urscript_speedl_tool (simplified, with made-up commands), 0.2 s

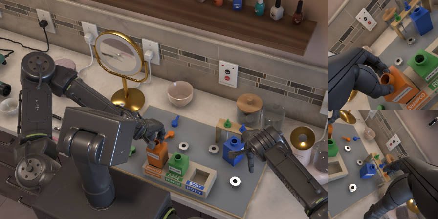R 169 1057 757, 0 100 0, -5 0 100, 81, tips 13 -11 103, 20 89 104, 5 90 105, -8 33 56, -18 33 51. L -97 1172 899, 2 100 -1, -58 1 -81, 20, tips 11 -21 105, 19 -52 106, 5 -54 104, -8 -36 47, -18 -35 42. Base. Camera 2192, -5 75 66, 100 6 0

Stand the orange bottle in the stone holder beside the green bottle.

right: speedl(in_tool([0.000, 0.000, 0.000, 0.00, 0.00, 0.00]), a=5)
right: rq_move(0)
right: set_thumb([0.000, 0.000, 0.000])
right: set_index([0.000, 0.000, 0.000])
right: set_middle([0.000, 0.000, 0.000])
right: set_ring([0.000, 0.000, 0.000])
right: set_little([0.000, 0.000, 0.000])
left: speedl(in_tool([0.002, 0.000, 0.022, 0.00, 0.00, 0.00]), a=5)
left: rq_move(241)
left: set_thumb([0.000, 0.000, 0.000])
left: set_index([0.000, 0.000, 0.000])
left: set_middle([0.000, 0.000, 0.000])
left: set_ring([0.000, 0.000, 0.000])
left: set_little([0.000, 0.000, 0.000])
set_base([0.000, 0.000, 0.00])
